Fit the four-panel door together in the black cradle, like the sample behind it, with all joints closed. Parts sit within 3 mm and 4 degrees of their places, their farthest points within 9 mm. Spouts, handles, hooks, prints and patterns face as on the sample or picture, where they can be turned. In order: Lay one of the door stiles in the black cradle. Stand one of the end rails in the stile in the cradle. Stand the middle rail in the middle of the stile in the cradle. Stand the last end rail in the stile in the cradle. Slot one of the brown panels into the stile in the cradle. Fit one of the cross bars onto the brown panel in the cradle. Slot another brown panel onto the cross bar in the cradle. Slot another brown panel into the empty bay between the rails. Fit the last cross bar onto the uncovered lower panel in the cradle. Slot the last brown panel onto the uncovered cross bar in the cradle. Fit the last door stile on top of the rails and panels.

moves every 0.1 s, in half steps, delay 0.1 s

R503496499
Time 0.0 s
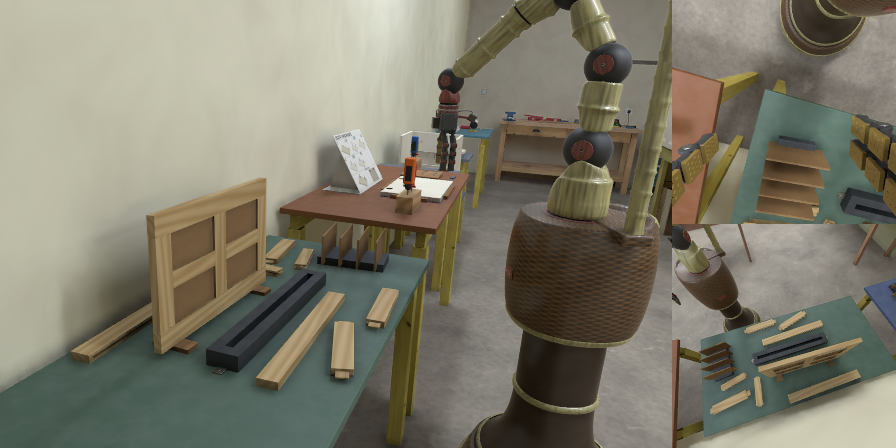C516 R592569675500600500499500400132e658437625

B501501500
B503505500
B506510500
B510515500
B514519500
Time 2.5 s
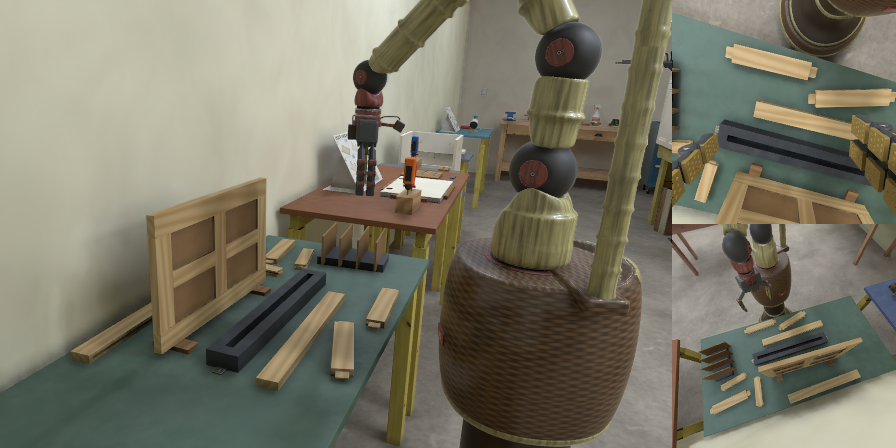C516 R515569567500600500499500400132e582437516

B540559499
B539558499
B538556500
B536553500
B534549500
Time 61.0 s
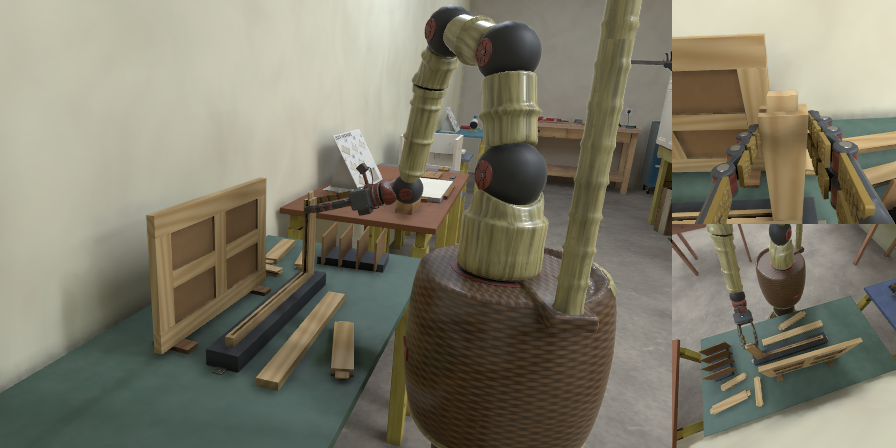C516 R489592612411530533534499594049e563474553

hold
R503496497501500498519
hold
hold
hold
hold
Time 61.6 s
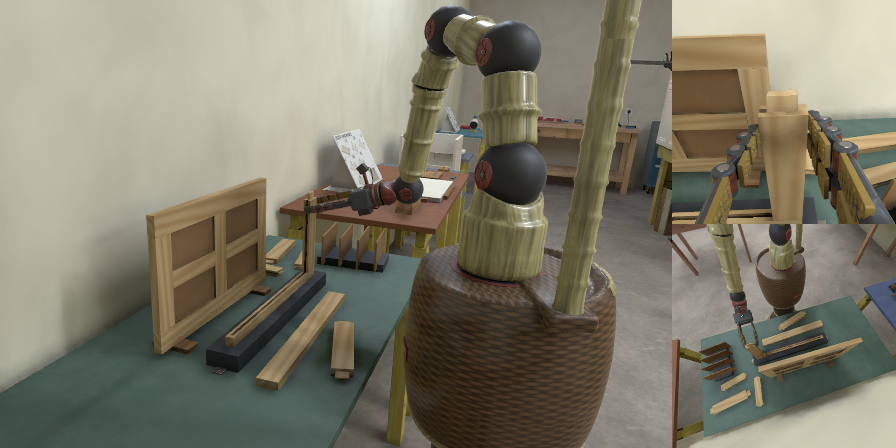C516 R489592612411530533534498594052e563474553

R501496498
hold
hold
hold
hold
R522488490
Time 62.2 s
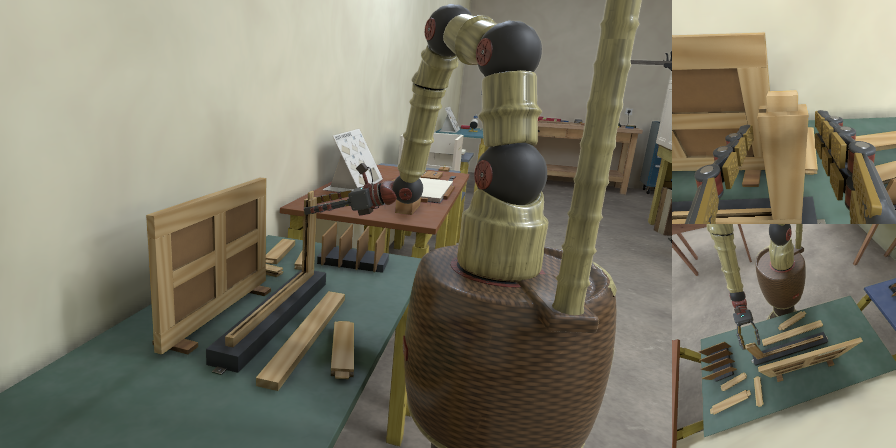C516 R489592612411531533534498594068e563474553

R540482483
R552480477496502494500
R547486473492506483497
R536504459487518470500
R525526443480528461500
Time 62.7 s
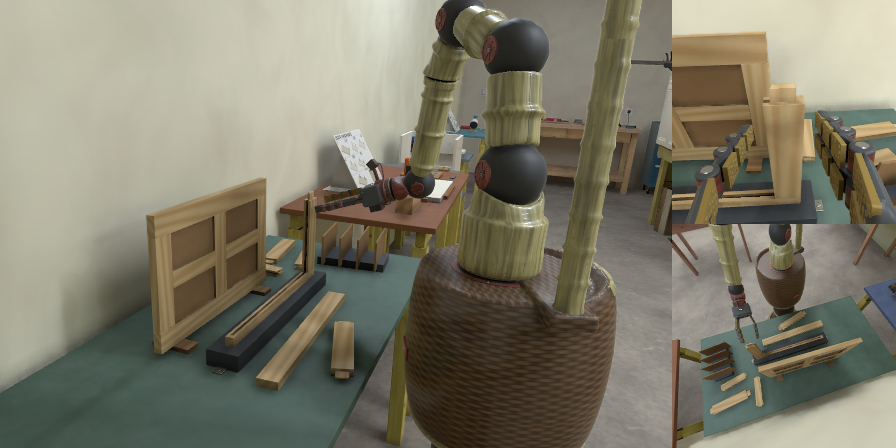C516 R499589607415539535537499593068e568464544

R520538435475534456500
R519540436472536455500
R519540441467536457500
R519538443464536458500
R517538442462536462500
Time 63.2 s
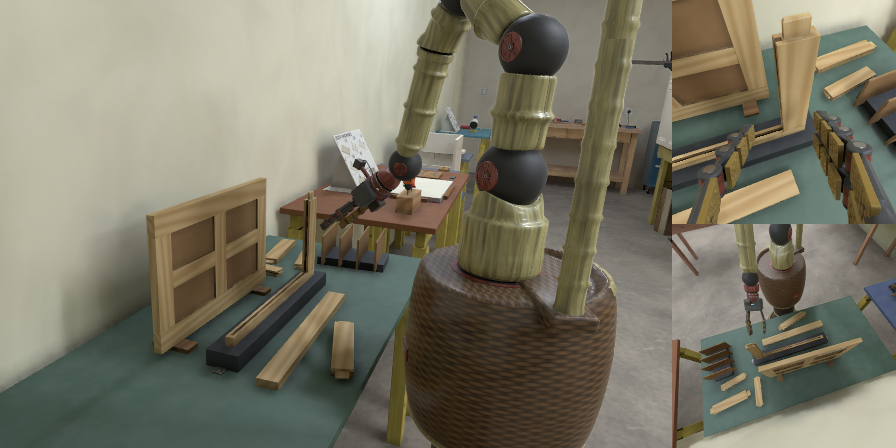C516 R504600592448574542564501577065e562453524

R513536440461534465500e471496472
R512534442460534467500
R511530450461534470500e445496526
R509536449457534473500
R506538446454534475500
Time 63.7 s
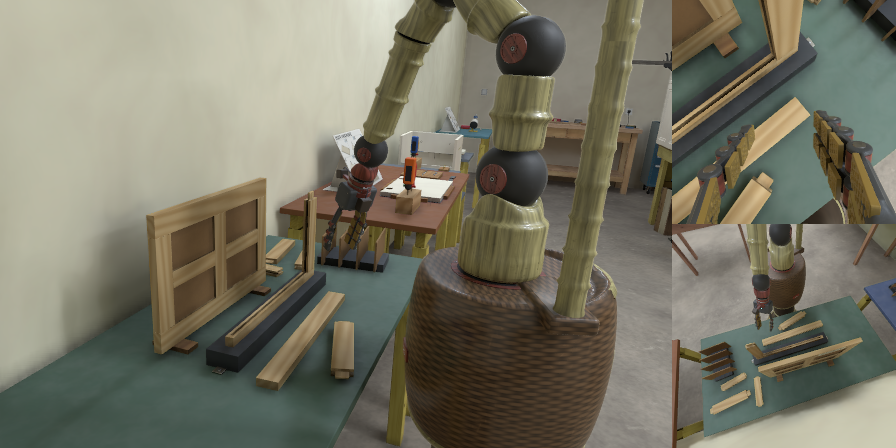C516 R507609578484596523585501553065e551452525

R508542442453534477500
R508538442452536479500
R509542440451536483500
R507544444449536486500
R507550444449536491500
